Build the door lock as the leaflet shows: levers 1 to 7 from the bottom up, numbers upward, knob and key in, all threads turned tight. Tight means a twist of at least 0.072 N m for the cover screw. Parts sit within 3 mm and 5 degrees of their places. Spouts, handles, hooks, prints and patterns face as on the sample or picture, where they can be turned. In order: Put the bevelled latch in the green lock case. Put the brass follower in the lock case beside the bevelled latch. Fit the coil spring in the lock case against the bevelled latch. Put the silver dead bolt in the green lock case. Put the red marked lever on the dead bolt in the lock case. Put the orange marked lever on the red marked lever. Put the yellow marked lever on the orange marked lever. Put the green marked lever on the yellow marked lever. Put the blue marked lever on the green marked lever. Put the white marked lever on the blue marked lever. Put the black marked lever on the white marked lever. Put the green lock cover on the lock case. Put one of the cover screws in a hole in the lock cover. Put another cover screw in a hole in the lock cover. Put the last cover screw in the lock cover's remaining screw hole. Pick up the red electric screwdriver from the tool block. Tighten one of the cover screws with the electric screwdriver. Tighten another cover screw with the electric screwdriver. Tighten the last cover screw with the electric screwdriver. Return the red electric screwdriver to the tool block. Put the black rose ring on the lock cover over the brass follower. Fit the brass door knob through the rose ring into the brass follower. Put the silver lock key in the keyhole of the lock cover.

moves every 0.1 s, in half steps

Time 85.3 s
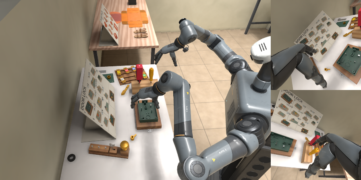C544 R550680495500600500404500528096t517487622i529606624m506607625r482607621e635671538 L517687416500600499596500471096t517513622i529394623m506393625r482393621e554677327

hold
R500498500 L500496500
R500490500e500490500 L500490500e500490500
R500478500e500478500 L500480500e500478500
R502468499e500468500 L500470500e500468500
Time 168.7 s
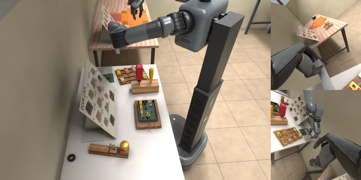C544 R509667632500600500420500440024t517518624i526574625m506544575r487540567e612638641 L469704591499600500511500401024t517474623i525433625m506433625r487458557e484631481

L525480514500524500500
L510490505
hold
L500498500
hold
B496500505
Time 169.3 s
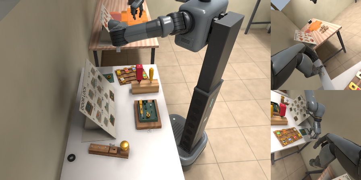C544 R508667632500600500420500440024t517518624i526574625m506544575r487540567e612638641 L471702592499600500504500400024t517474623i525433625m506433625r487458557e483629483

B485500519
B471499536
R503492482 L504494484502500499500 B461499543
B458499543
B462500539
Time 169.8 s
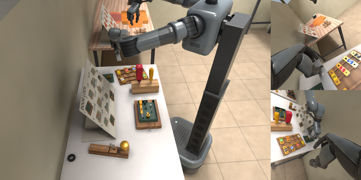C544 R502668610501600500429500430024t517518624i526574625m506544575r487540567e605638631 L471703565501600500517500401024t517474623i525433625m506433625r487458557e503628453

B473500526
L498500515 B488501508
R485516525 L486510523 B499501501
B503501508
R492506507 B502501524
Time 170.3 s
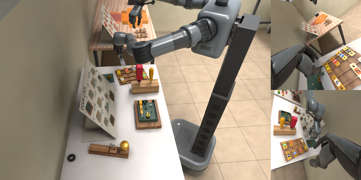C544 R506667596500600500434500425024t517518624i526574625m506544575r487540567e604638626 L478702549500600500524500403024t517474623i525433625m506434625r487458557e512629444

R504492486 L504494486 B501501538
B501501546
R509490483 L510492485 B500501552
R501498498 B500501557
L496502507 B501501562
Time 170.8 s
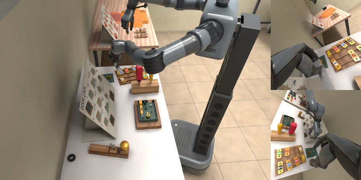C544 R492667572500600500449500414024t517518624i526574625m506544575r487540567e583638620 L472702521500600500541501409024t517474623i525433625m506434625r487458557e524628425

L493502506 B502501568
L498500499 B502501573
R504496491 Lt500488497m500506498r500499499 B501501577
B501501580
B501501582
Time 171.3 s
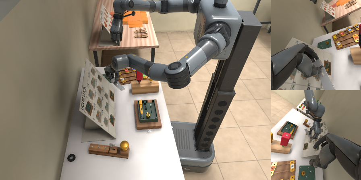C544 R477667533500600500474500403024t517518624i526574625m506544575r487540567e553638604 L472702478500600500564500424024t516474623i525433625m506433625r486457556e549628400

B501501581
B501501580
B502501577
B502501573
B501501570
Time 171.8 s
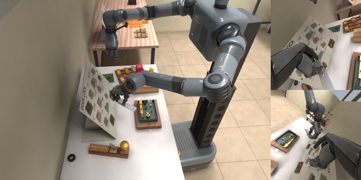C544 R474667488500600500504500400024t517518624i526574625m506544575r487540567e526638578 L486702434500600500584500446024t516474623i525433625m506433625r486457556e583628382

B500501564
B500501557
R502498506 B501501549
L499498504 B501501542
B500501533
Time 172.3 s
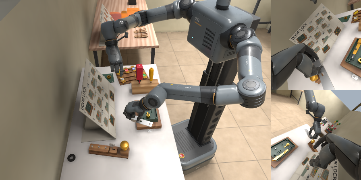C544 R481667457500600500525500403024t517518624i526574625m506544575r487540567e512638556 L504702407500600500594500465024t516474623i525433625m506433625r486457556e610628376

L499498502 B500501524
R499500504 B500501515
L499496504 B500501507
hold
hold
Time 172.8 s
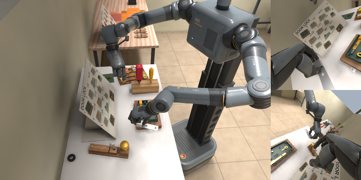C544 R484667450500600500530500405024t517518624i526574625m506544575r487540567e510638550 L509702401500600500595500470024t516474623i525433625m506433625r486457556e616629376

hold
hold
hold
L507506525500512500500 B500500500
L514514554500526500500
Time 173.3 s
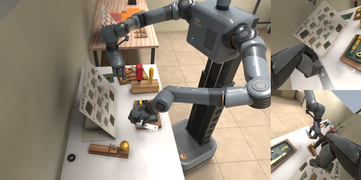C544 R483667450500600500530500405024t517518624i526574625m506544575r487540567e510638550 L509702402500600500595500469024t516474623i525433625m506433625r486457556e616629376

L519520580500538500500
L524524595500546500500
L526528603500550500500
L527528605500550500500
L527528607502550499500
